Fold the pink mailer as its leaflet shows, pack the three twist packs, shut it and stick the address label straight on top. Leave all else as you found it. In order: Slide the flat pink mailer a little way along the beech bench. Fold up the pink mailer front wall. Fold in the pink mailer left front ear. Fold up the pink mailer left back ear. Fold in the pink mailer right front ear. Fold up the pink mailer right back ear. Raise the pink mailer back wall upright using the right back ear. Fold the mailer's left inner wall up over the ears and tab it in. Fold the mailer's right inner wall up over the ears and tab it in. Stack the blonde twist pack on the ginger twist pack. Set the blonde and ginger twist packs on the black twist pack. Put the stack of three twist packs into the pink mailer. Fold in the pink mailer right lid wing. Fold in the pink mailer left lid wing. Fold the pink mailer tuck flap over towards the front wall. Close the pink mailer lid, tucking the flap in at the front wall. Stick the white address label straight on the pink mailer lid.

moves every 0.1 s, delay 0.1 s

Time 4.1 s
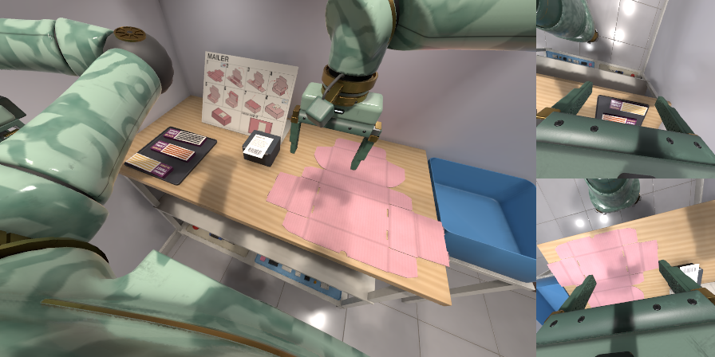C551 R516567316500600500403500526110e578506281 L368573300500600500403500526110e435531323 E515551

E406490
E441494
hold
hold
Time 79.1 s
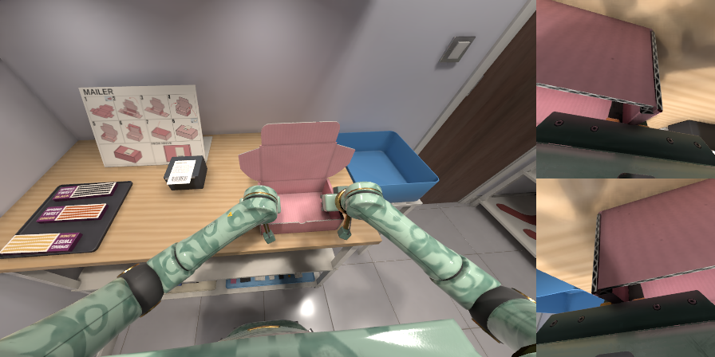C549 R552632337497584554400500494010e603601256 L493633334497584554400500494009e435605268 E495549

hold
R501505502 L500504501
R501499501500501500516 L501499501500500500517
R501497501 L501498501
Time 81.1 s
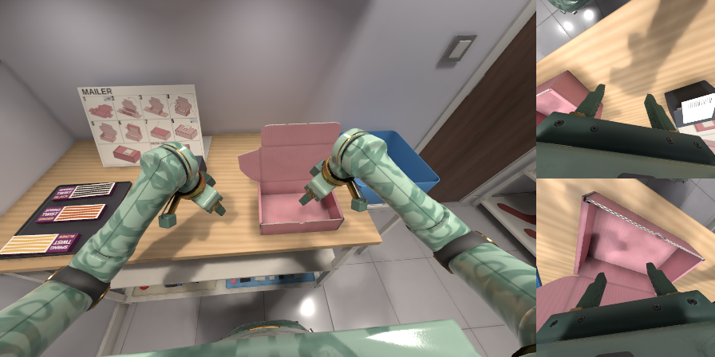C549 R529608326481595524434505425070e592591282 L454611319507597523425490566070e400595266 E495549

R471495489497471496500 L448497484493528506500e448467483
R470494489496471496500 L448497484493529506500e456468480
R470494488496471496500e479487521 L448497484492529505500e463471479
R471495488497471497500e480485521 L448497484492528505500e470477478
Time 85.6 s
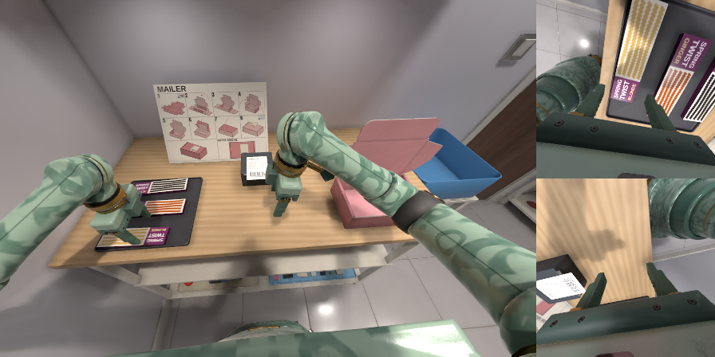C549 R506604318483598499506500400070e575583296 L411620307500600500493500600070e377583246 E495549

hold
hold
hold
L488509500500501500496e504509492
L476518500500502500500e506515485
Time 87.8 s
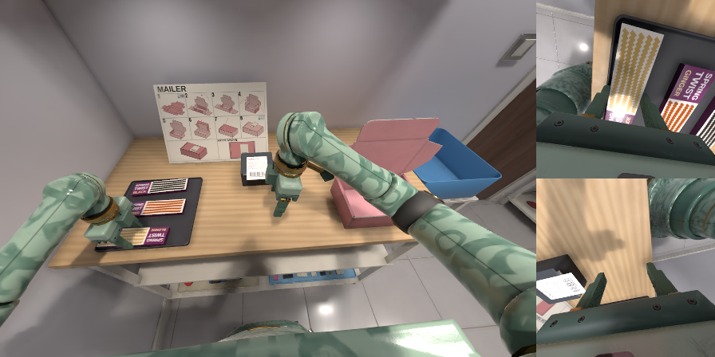C549 R506604318483598499506500400070e575583296 L399630308500600500497500600053e379589240 E495549

L507492531499499500500e512502533
L509498537e518504536
L509499538501499500500e520503534
L509500537e523503533
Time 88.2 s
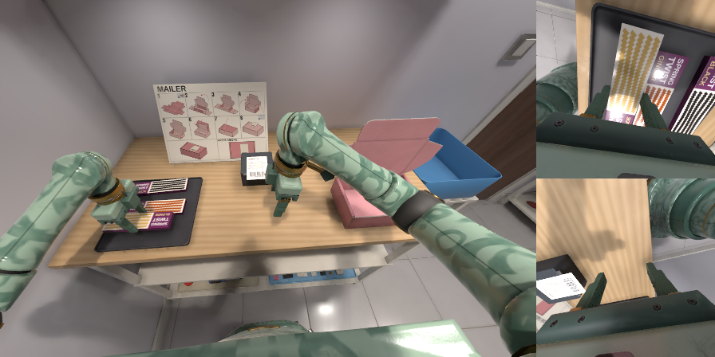C549 R506604318483598499506500400070e575583296 L402627321500600499496501600053e386589255 E495549

L508501534501499501500e523502531
L505505523
L502508510501499500515
L501506501501500500500
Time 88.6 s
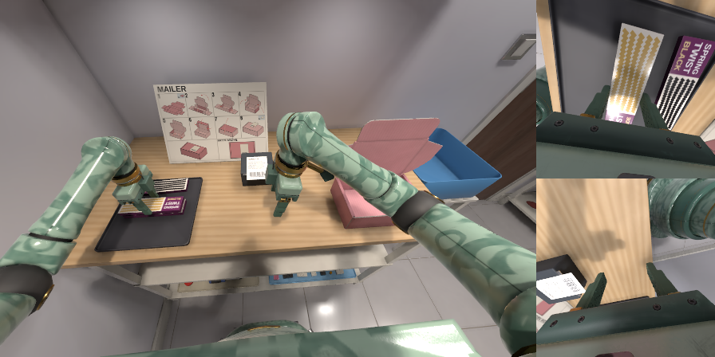C549 R506605318483598499506500400070e575583296 L405628333500600499495501600053e393590263 E495549

L500502499
hold
L500500500
L500504500
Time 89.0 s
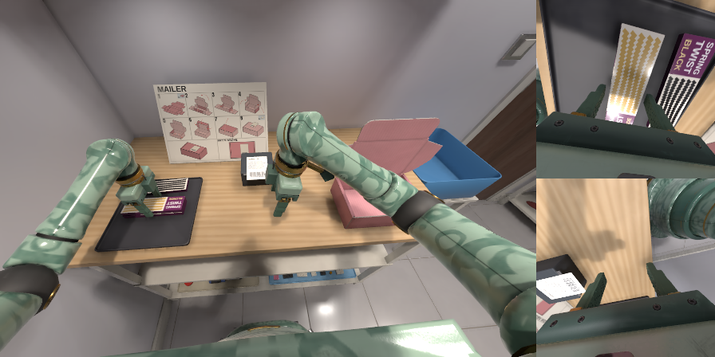C549 R506604318482598499506500400070e575583296 L405630333500600500495500600068e393591263 E495549

L500508500
L501509500
L500509499
L500506499
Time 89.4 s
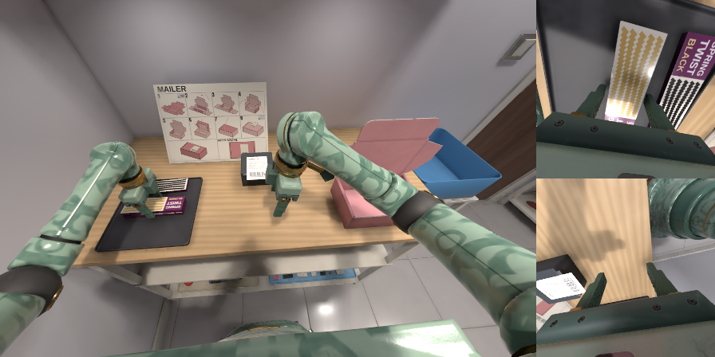C549 R506604318483598499506500400070e575583296 L405633333500600500495500600068e395592263 E495549

hold
hold
L500499500500500500478
hold
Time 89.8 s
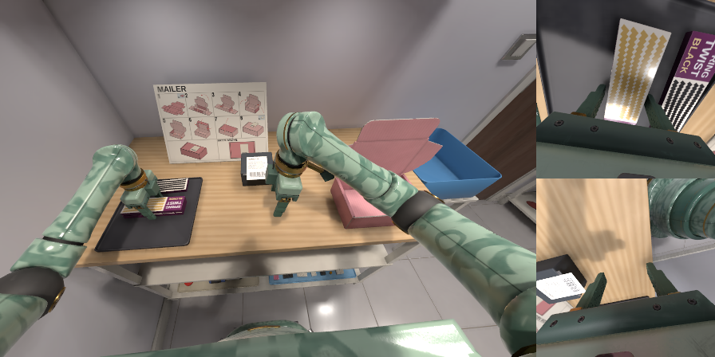C549 R506604318482598499506500400070e575583296 L405634333500600500495500600059e395593263 E495549

hold
hold
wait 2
L499487504500499500490
L498476510
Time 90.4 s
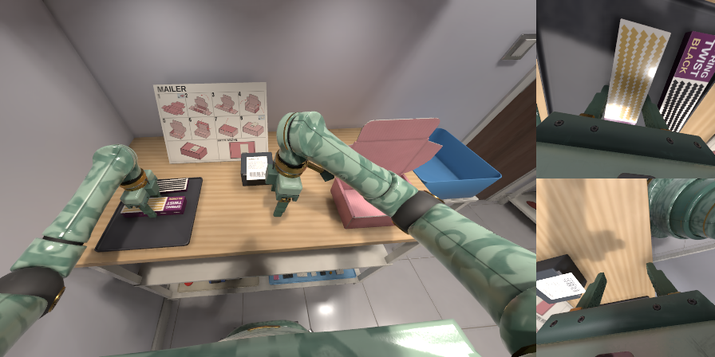C549 R506604318483598499506500400070e575583296 L405632334500600500494500600054e395592264 E495549

L495480524500498500500
L494492537500497500500
L493498543501497500500
L493500541501497500500
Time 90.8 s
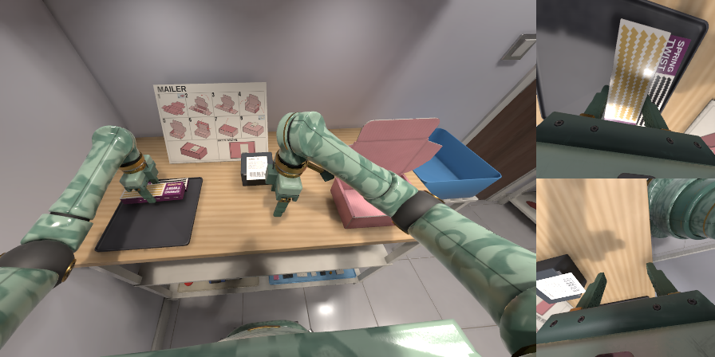C549 R506605318483598499506500400070e575583296 L402627348500600499490501600054e400584276 E495549

L495504529
L498508515502499501512
L499507505
L499503500
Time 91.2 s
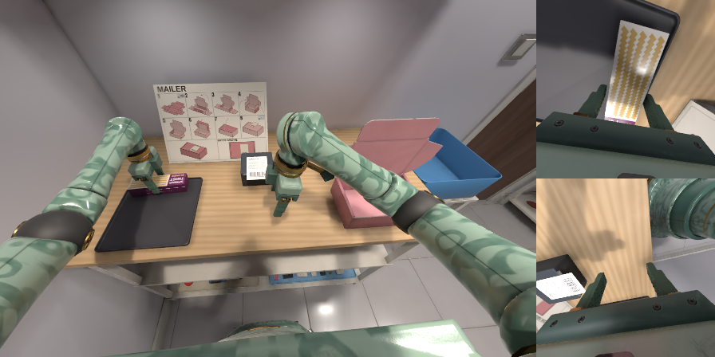C549 R506604318483598499506500400070e575583296 L401630356501600500488500599066e405579284 E495549

L500504499
L500506499
L500507499
L500507499500500500481
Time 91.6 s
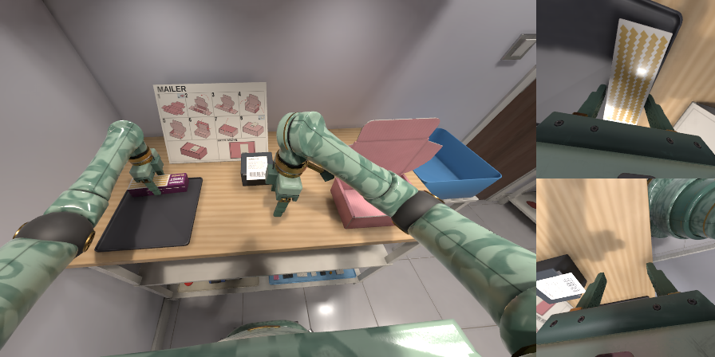C549 R506604318482598499506500400070e575583296 L401632356500600500488500599066e405580283 E495549

L501504500
L501501501
hold
L500501501
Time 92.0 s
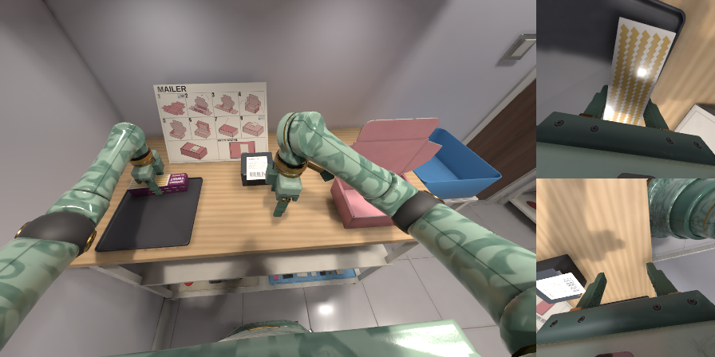C549 R506604318482598499506500400070e575583296 L401633356500600500488500599054e406580284 E495549

L500501501500500500490
hold
hold
hold
L500480494
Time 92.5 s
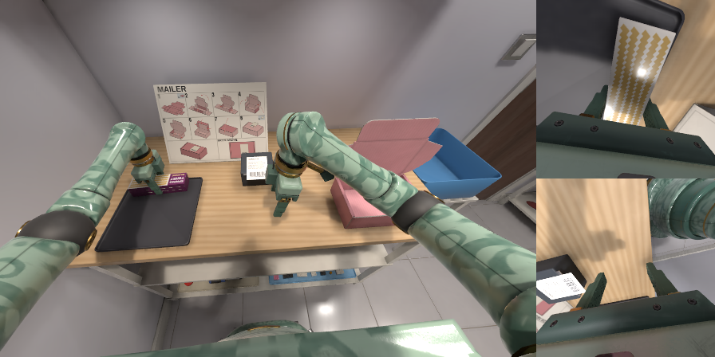C549 R506604318482598499506500400070e575583296 L401633356500600500488500599054e406579284 E495549

L500461486
L498460471500501500500
L497470456500502500500e467510467
L496476450e452496460
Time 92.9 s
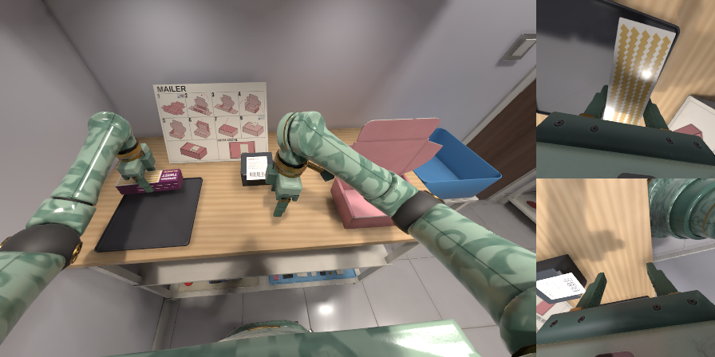C549 R506604318482598498506500400070e575583296 L400619345499600502490498599054e396583274 E495549

L497478448498502499500e449482459
L498479446
L499480450498502499500
L500487468
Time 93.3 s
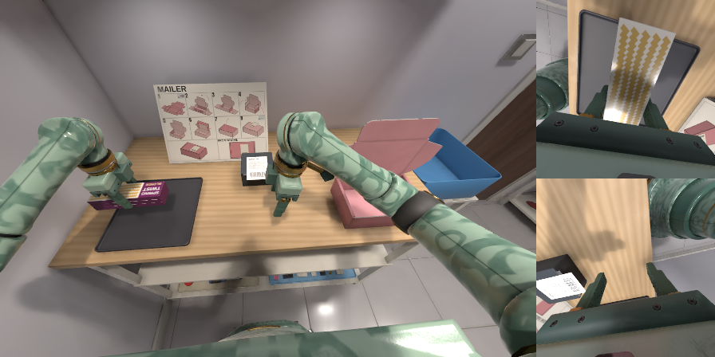C549 R506605318482598498506500400070e575583296 L399610323499600501492498600054e377576257 E495549

L500495488
L500499498
hold
L500498499
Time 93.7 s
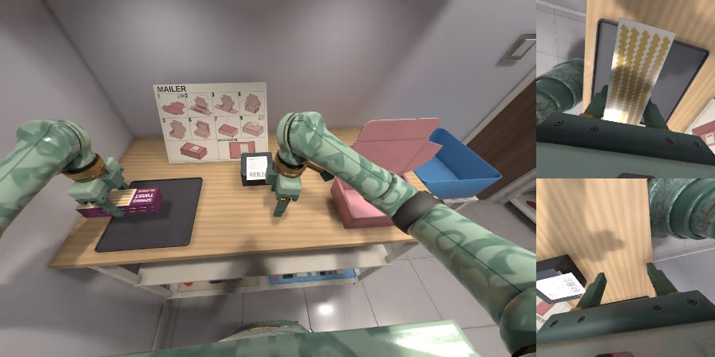C549 R506605318482598498506500400070e575583296 L399609320500600500493500600054e375574255 E495549

hold
L500498500
L500498500
L500498499
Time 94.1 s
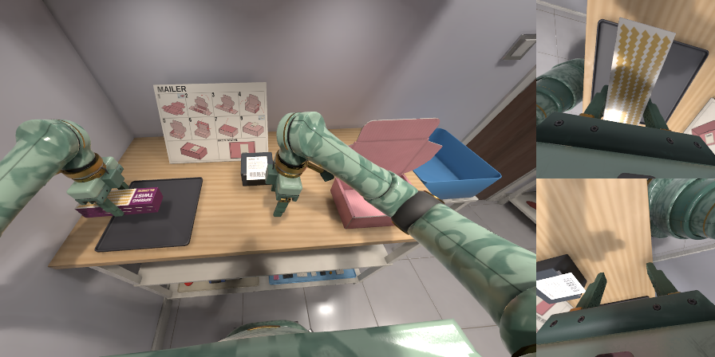C549 R506605318483598499506500400070e575583296 L399609320500600500493500600054e375574255 E495549

hold
L500499499
hold
B500499500
B500494500
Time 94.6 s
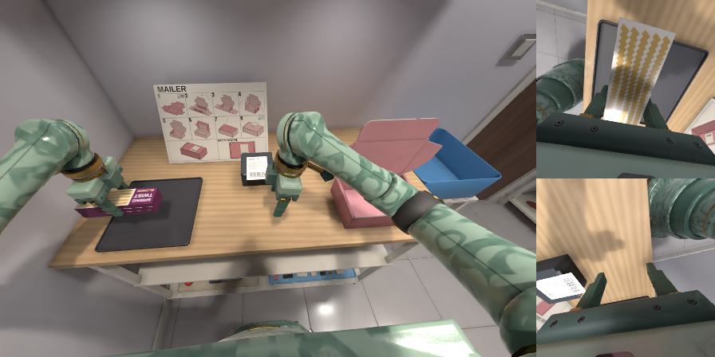C549 R506605318483598499506500400070e576583296 L399609320500600500493500600054e375574255 E495549

B500487500
B500479500
B500472500
B499466500
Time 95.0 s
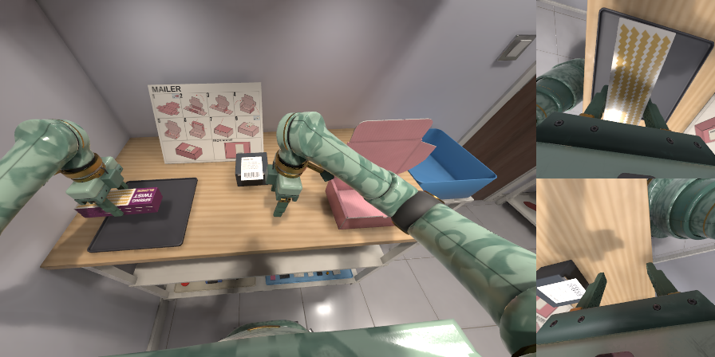C549 R506605318483598499506500400070e576583296 L399609320500600500493500600054e375574255 E495549

B499460500
B500454500
B500450500
B499446500
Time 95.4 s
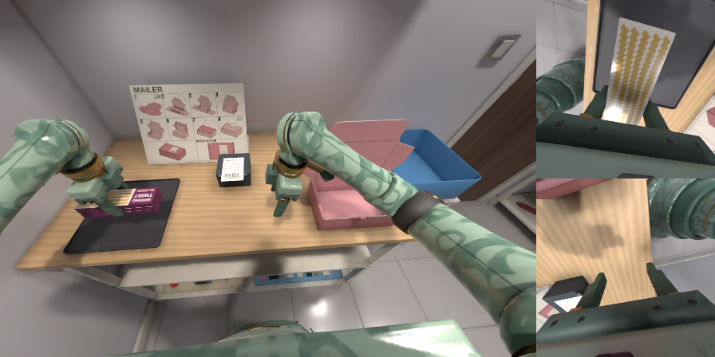C549 R506605318483598499506500400070e576583296 L399609320500600500493500600054e375574255 E495549

B499441500
B499438500
B499436500
B499435500
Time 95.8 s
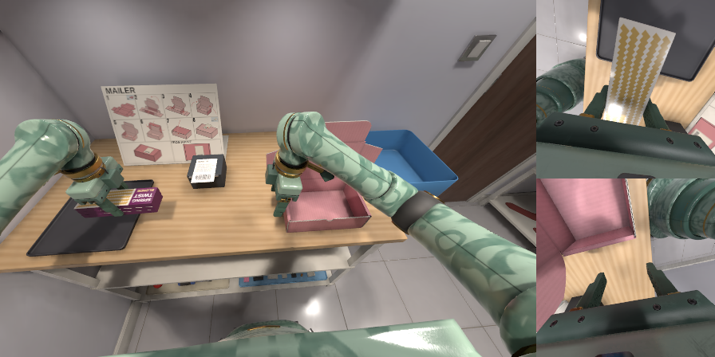C549 R506605318483598499506500400070e575583296 L399609320500600500493500600054e375574255 E495549

B499435500
B500435499
B500436499
B499438500
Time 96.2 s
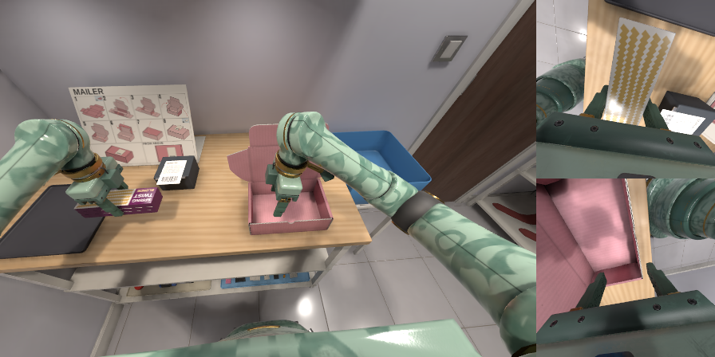C549 R506605318482598499506500400070e575583296 L399609320500600500493500600054e375574255 E495549

B499442500
B499445500
B499449500
B500454500
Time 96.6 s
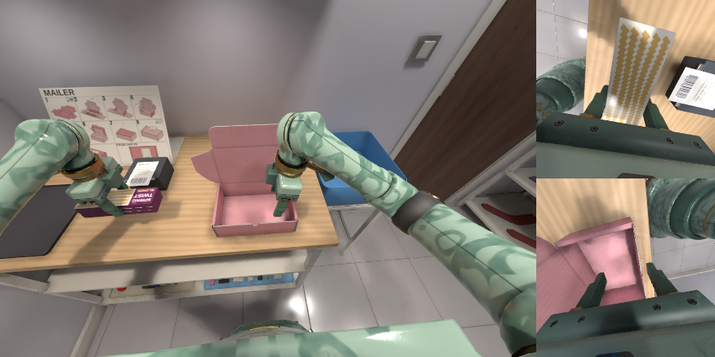C549 R506605318482598499506500400070e575583296 L399609320500600500493500600054e374574255 E495549

B500459500
B500465500
B500472500
B499479500
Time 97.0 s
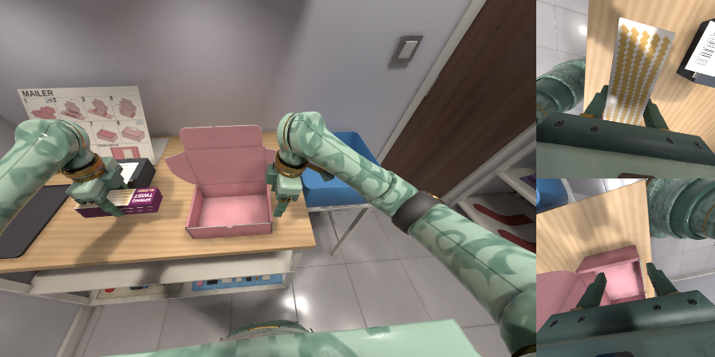C549 R506605318482598499506500400070e575583296 L399609320500600500493500600054e374574255 E495549

B499486500
B500493500
hold
hold
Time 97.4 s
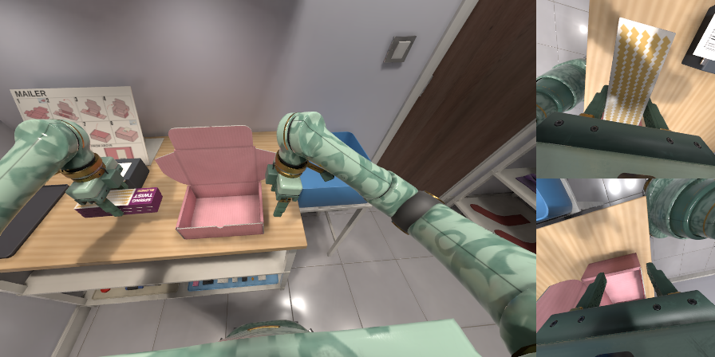C549 R506605318482598499506500400070e575583296 L399609320500600500493500600054e375574255 E495549

hold
hold
hold
hold
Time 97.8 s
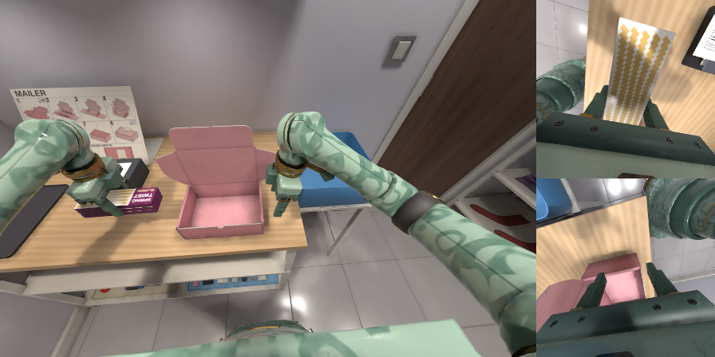C549 R506605318482598499506500400070e575583296 L399609320500600500493500600054e375574255 E495549

L520499502
L541500504
L550500505
L549499505e517505524
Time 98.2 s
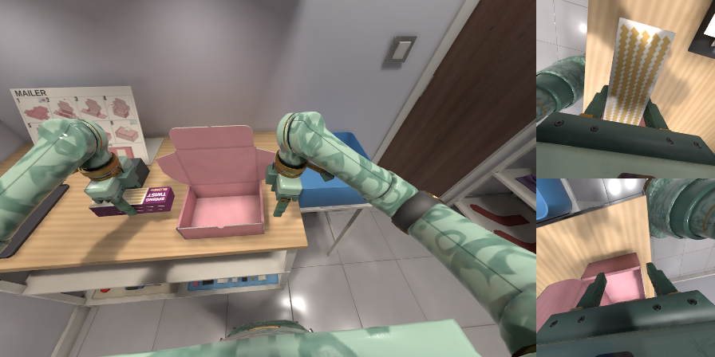C549 R506605318483598499506500400070e575583296 L412609321499600500493500600054e378575261 E495549

L549499504e520506525
L549500504
L549500505
L548500505
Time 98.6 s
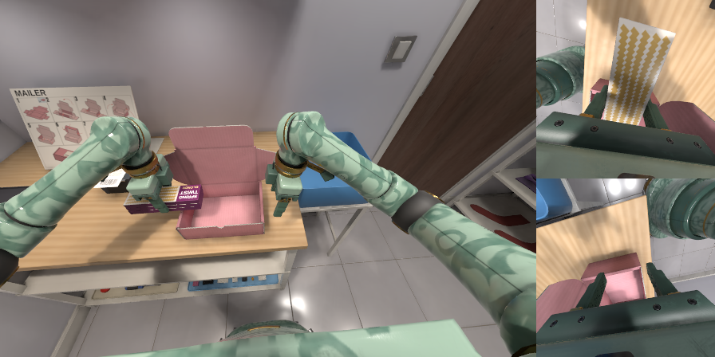C549 R506604318483598499506500400070e575583296 L434610323500600500493500600054e387576272 E495549

L548500505e528503524
L549500504e529499525
L549500504e528495524
L546503504
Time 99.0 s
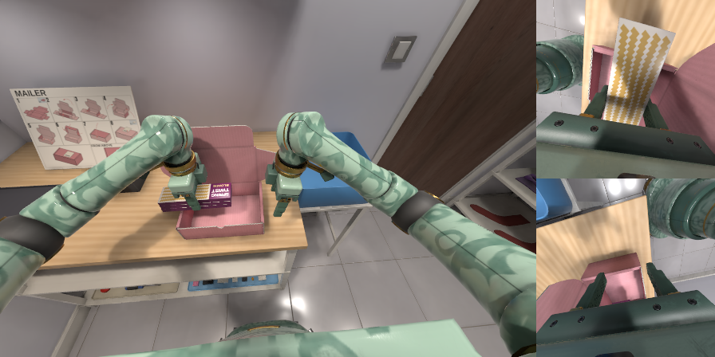C549 R506605318483598499506500400070e575583296 L454610325500600500492500600054e400575283 E495549

L533518503
L519535501
L507544500
L502545499e513533481
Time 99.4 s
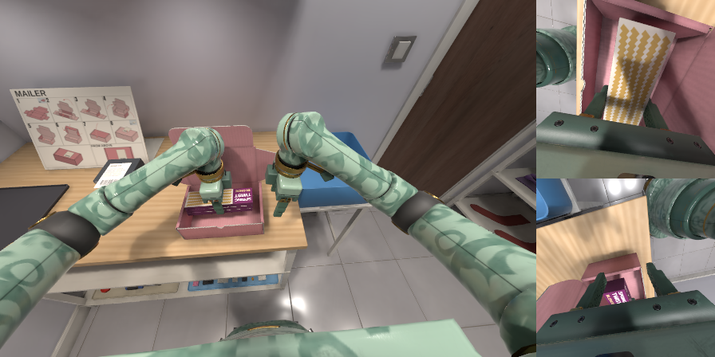C549 R506605318483598499506500400070e575583296 L465623326500600500493500600054e409584283 E495549

L500532499e509524485
L499516499
L498507499
L499506499500501500500
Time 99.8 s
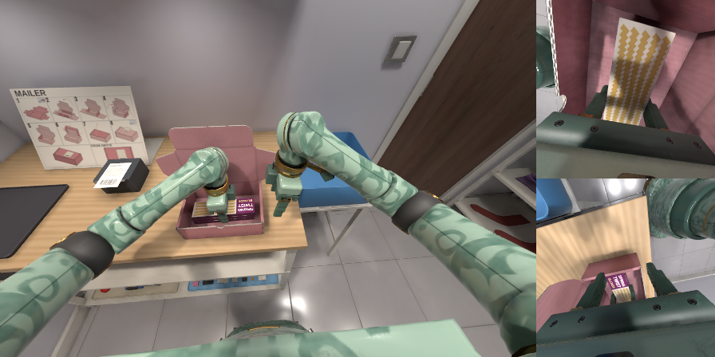C549 R506604318482598499506500400070e575583296 L465632326500600500493500600054e412590278 E495549

L499504499
L500502499500500500516
hold
hold
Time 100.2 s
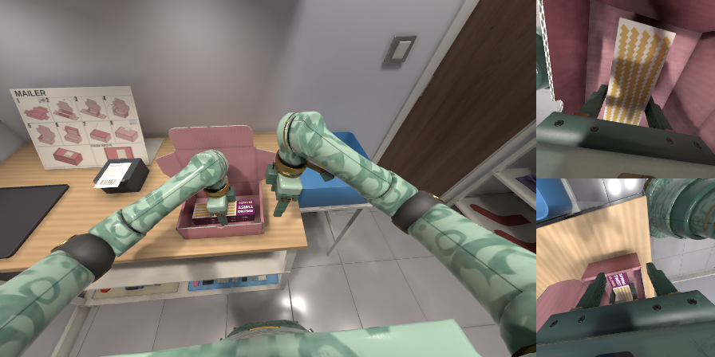C549 R506605318482598499506500400070e575583296 L464634326500600500493500600070e412591278 E495549

hold
L500499500
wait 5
L501500500
hold
hold
hold
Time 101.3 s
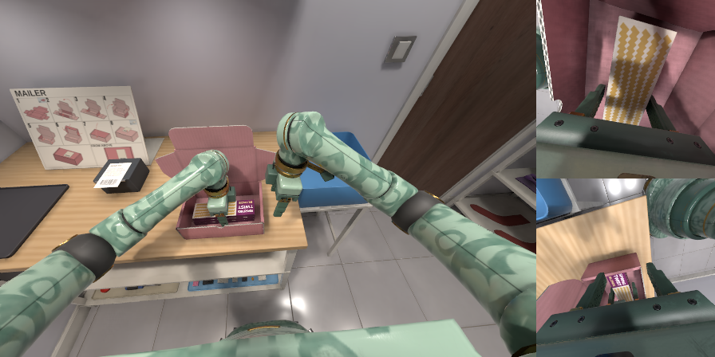C549 R506605318482598499506500400070e575583296 L465634326500600500493500600070e412591278 E495549

R503499507499500508496 L499479501500500498500
R506498514499500515484 L498459501500500496500
R509498517499500518500 L495452501500500494500
R509498517499500518487e501525476 L488458500500500492530e479481502
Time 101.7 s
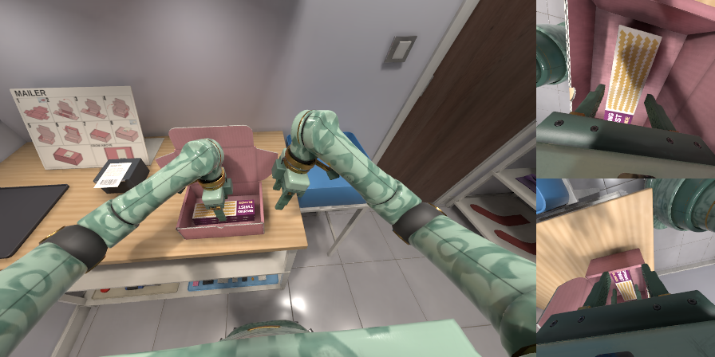C549 R508604323465594497507499400054e577590290 L463621327505600500493500600070e407584281 E495549

R509498517499501518500e497523478 L477472498501500488500e473496486
R508498517499501518488e496520481 L467487496501500485500e468507471
R508497517499500518500e495516484 L460496494501500483500e468512463
R509497517499500518488e494512487 L458497494501500482500e471511461
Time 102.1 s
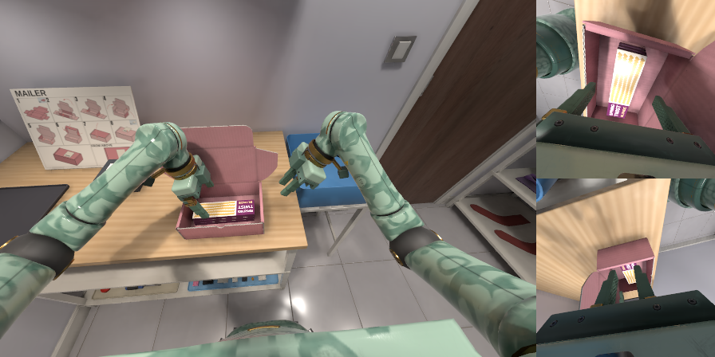C549 R512603330441581495507500400029e576599282 L451613326526597502493500600100e395585271 E495549

R508497517499501518500e493510490 L458498494501500482500
R508497517499501518490e491508493 L461499495501499484500
R506496520499500517500 L470507496501499488500
R504496524499500515495 L482516498501500493500
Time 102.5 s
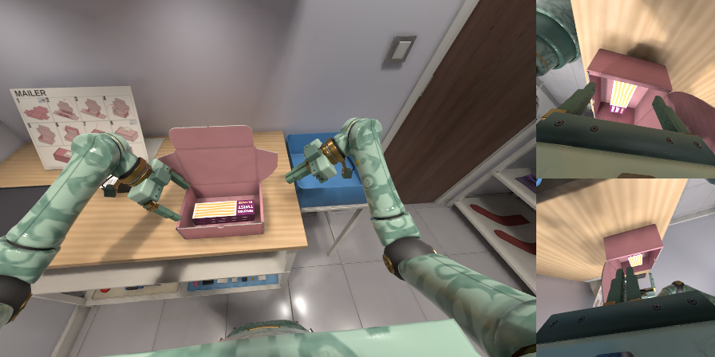C549 R515601338422562494508500400005e573601279 L435613324547588503493500600100e386588257 E495549

R502497532500501511500 L493517499500500497500
R497497537500501507500 L500513499
R486497532500500505500e476483522 L502510500500500500500
R475497522500500503500e472487516 L502510500
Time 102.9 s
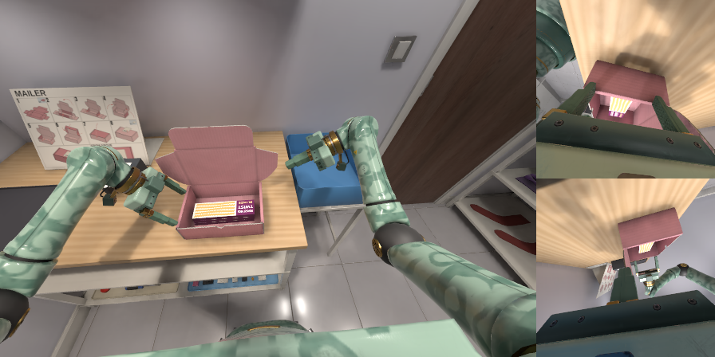C549 R513600353414551493508500400000e565596288 L433619324550586504493500600100e387591255 E495549

R468499507e475496505 L501510500
R469500496500501499514
R481500489
R492499486500501500537
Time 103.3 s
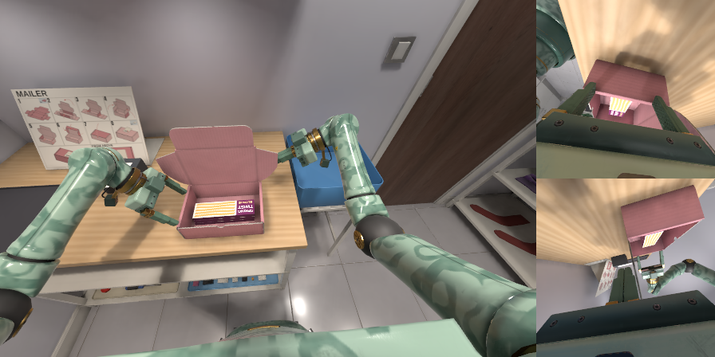C549 R502599353414550494507500400014e558596288 L433619324551586504493500600100e387591255 E495549

R493501486500500500500
R488500488500500500522
R475499486
R463500484500500500490e477507490
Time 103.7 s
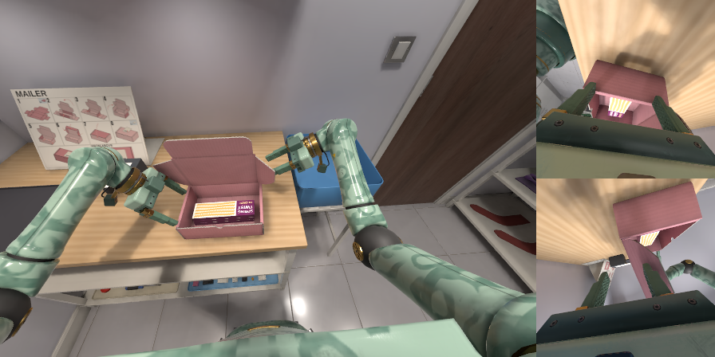C549 R497599347414550494507500400059e556600284 L433619324551586503493501600100e387591255 E495549

R460499489e473502494
R465499497499500500461e476497499
R475500505
R483501507
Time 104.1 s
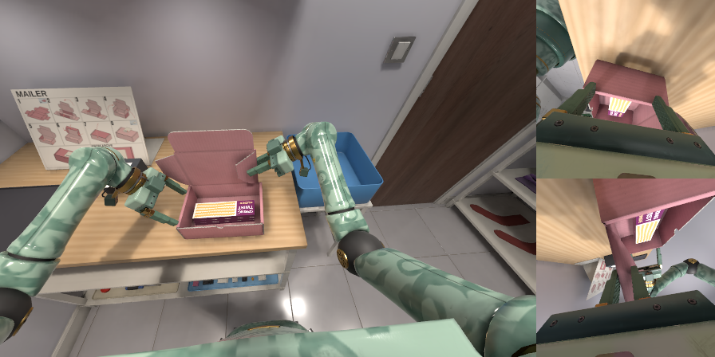C549 R484599345414550494507500400010e547599283 L433619324551586503493501600100e387591255 E495549

R489501505
hold
hold
hold
